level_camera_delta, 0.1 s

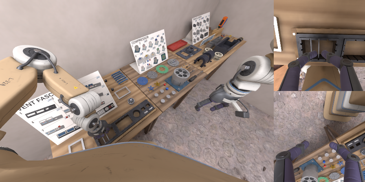R 322 396 180, 0 100 0, -100 0 -1, 50, tips 0 -34 146, 0 33 147. L -186 571 107, 0 100 -2, 75 1 66, 9, tips 0 13 146, 0 -13 146. Base. Camera 648, 0 81 58, 100 0 0

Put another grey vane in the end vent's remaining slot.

R501500500500500500499t500500500i500500500 L495472517502474501501t500499500 B500500500
